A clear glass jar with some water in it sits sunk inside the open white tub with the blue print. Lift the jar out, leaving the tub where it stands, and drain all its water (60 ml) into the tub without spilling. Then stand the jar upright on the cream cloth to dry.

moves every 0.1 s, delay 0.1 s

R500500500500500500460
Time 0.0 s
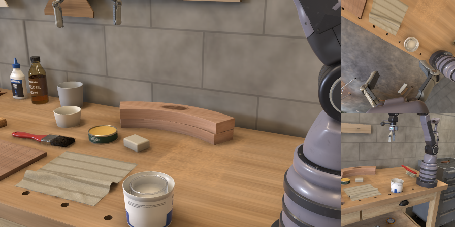C521 R462528433500600500594500534092

R503505500500499500460
R507514500499499499460
R514528500497497498460
R521544500495493496460
R526555501494490495460
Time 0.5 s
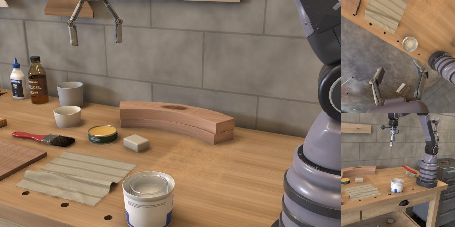C521 R466536433502600497593499537065

R528561500492487493460
R528563500490485492463
R527563500488482490500
R525563500486480489500
R523564500485479488500
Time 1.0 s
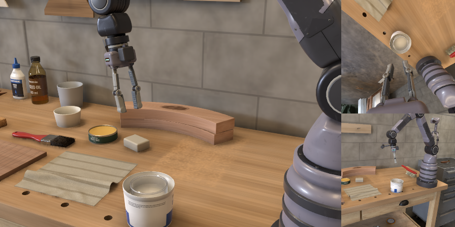C521 R481568433519597482579496561019

R519562500486480489500
R514555500488482491500
R508542500492487494500
R503528501496493497500
R501515501499497499500
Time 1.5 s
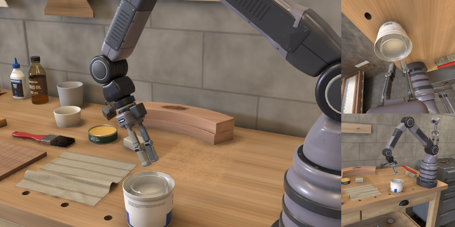C521 R488595433541587472557500582014

R500506500
hold
hold
R500502500
R501512501
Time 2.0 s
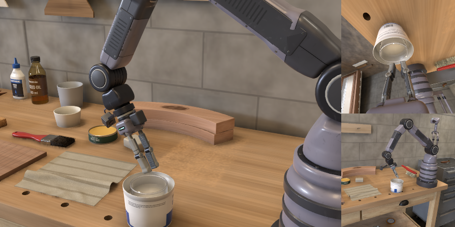C521 R488598433541587472556500583014

R502523501
R502525502
R502521503
R504514506
R505507508
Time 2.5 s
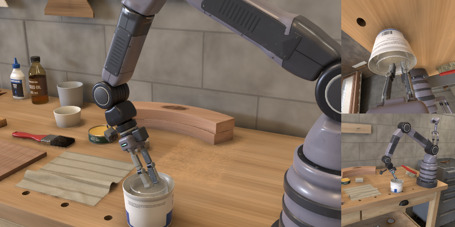C521 R489608434542587472556500583014

R505502508
R503500505
hold
R499498499
R496493493
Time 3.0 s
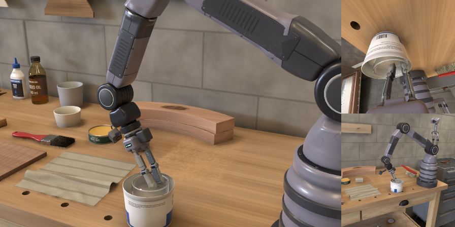C521 R491609437541587472556500583014

R492488488
R489487483
R487489481
R487494481
R489498484
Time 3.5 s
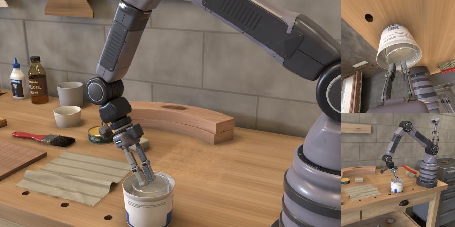C521 R486604430541587473556500583014

R493500490
hold
hold
hold
R500502500
R500504500
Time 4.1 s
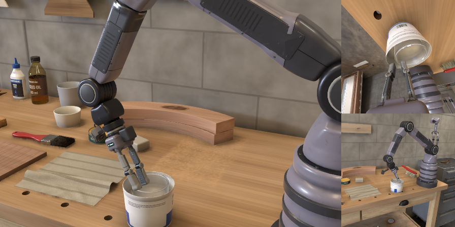C521 R484604426541587472556500583014

R500505501499500500500
R500505501
R500506500
R499506500
R499506500
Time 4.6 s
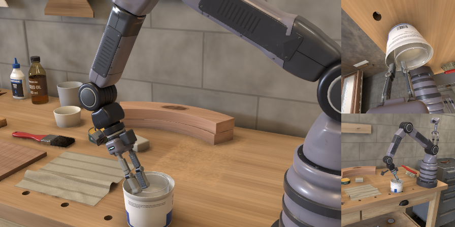C521 R484606426541586472556500583014

R500505500
R500505500
R500505500
R500506501
R501506501
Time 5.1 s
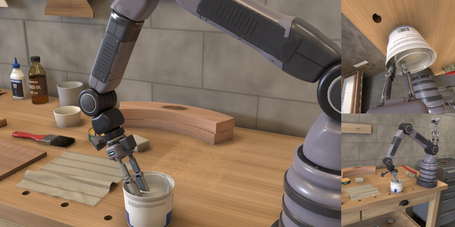C521 R484609426541587472556500583014

R500506500
R499505499
R499504498500500500486
R499502497
R500500500
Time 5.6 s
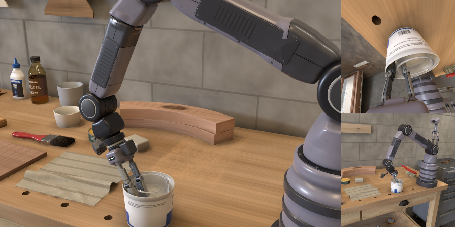C521 R484612426541587472556500583013

hold
R501500502
hold
hold
hold
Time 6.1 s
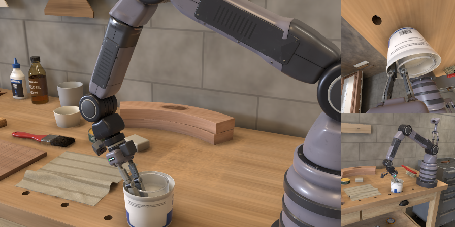C521 R484612426541587471556501583006

R500495500501500499500
R500488499
R498477497
R498468495501499499500
R498461495501496500500
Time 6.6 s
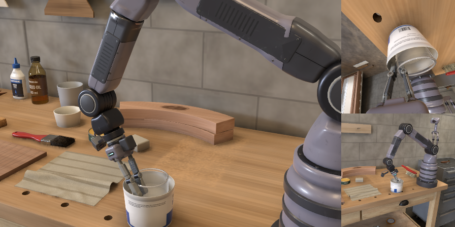C521 R483607426542586472556500583005

R501460497499493501500
R504461498495488506500
R506464498491483512500
R504472496487481517500
R502482495485481518500
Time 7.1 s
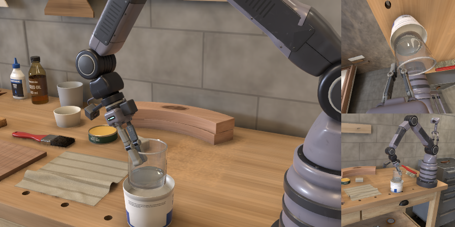C521 R484588424538589474541509591005

R501489494484482517500
R501492494485485514500
R501495496489490509500
R501497498493494506500
R500498499497497503500
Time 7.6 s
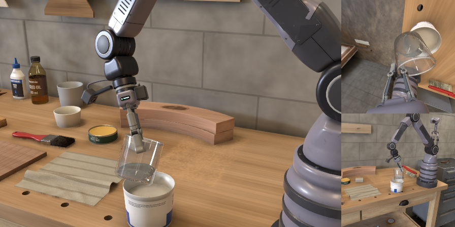C521 R485582421524588459508540591005

R500499500
hold
R500500500500500500500
R500500500499499500500
R500499499496497502500
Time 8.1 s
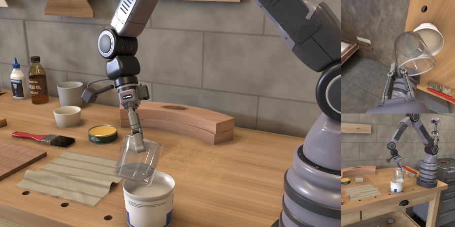C521 R485582421522588458505543590005

R500498498493495505500
R501500496487492509500
R502502495482490511500
R503505496480490511500
R502508497481492511500
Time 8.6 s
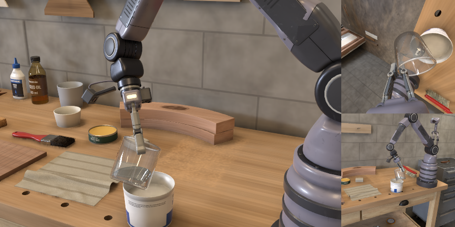C521 R486582419518581445490558581005

R502509500483494509500
R503508502485496508500
R503506503487498506500
R502504503489499505500
R501502503492499503500
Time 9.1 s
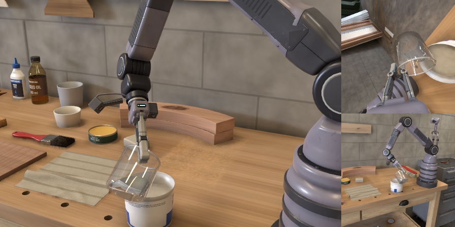C521 R487586419513564424472576559005

R502502503493499503500
R502502503494500503500
R501502503494500503500
R501501504494500503500
R502501504494500502500
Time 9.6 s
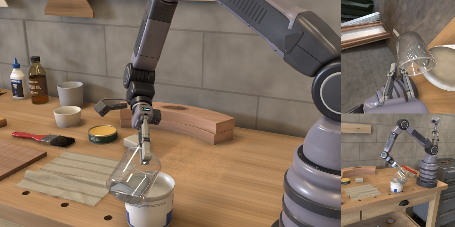C521 R488587421510554417467581549005

R502501504494500502500
R501501503494500503500
R501501503494500503500
R502501504494500503500
R502501504494500503500
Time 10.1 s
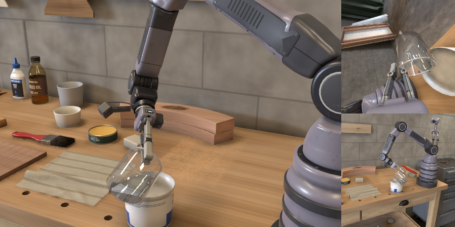C521 R488588422508546411463584540005

R502501504494500503500
R502502504494500502500
R501501504494500502500
R502501504494500503500
R502501504494500503500
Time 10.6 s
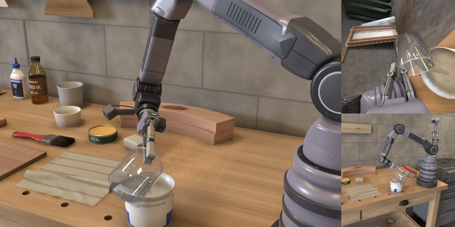C521 R489589424506536407460586531005

R502502504494500503500
R501502504494500503500
R502501504494500503500
R502502505493500503500
R503502506491500504500
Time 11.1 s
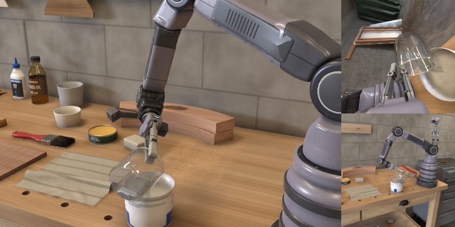C521 R490590426504526404455587522005

R503503507490500504500
R504503508488500505500
R504503509487500505500
R503502507490500505500
R502501505493500503500
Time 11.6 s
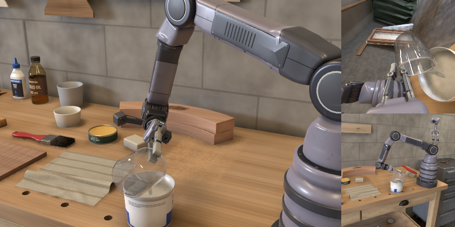C521 R492591430503508400448585505005

hold
hold
R500500500
hold
hold
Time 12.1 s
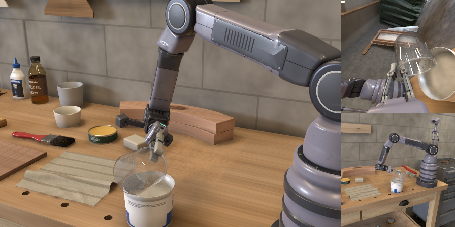C521 R493591432503502400446584500005

hold
hold
hold
hold
hold
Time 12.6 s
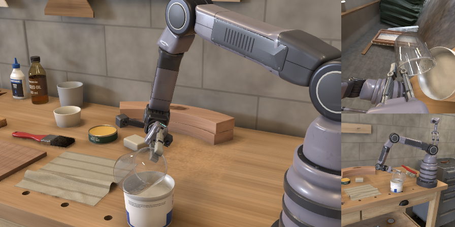C521 R493592432503502400446584500005

R499496499504499500500
R498492499510499498500
R496486501519497496500
R494482503526496494500
R490482507530496493500
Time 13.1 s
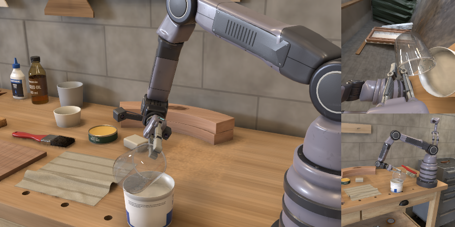C521 R492589431505516401449585511005

R487484512532496492500
R485487517533495492500
R482490521533495492500
R480495524533496493500
R479499526533496493500
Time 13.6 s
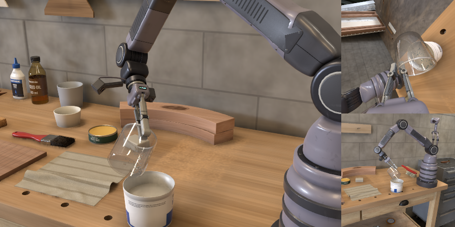C521 R485581438519565427458573554005

R479504528532496492500
R478508531532495492500
R476514535533495492500
R475519539533495492500
R475526542531496492500
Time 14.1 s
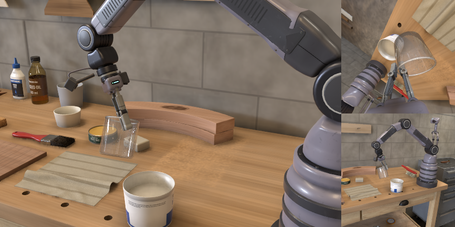C521 R474584454534591476460537584005

R476531543529496493500
R478535541523497495500
R481537538516498496500
R487537529508499498500
R493534520
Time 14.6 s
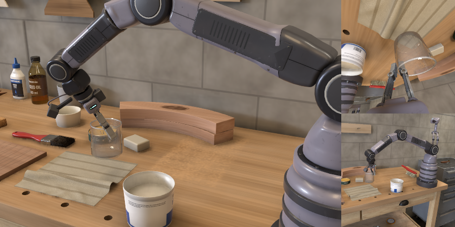C521 R461599475544588520457502590005

R497525511
R500516505
R500507501
R500503500500500499500
hold
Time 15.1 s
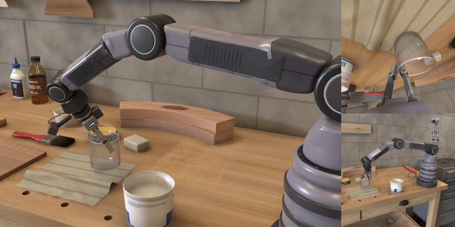C521 R459610481545587522456500590005

hold
R500500500
R500502500
R500504500
R500505500
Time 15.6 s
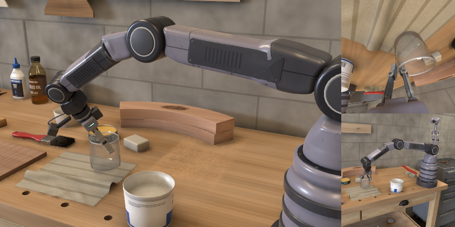C521 R459611481545586522456500590005

R500505500
R500505500
R500505500
R500500500
hold
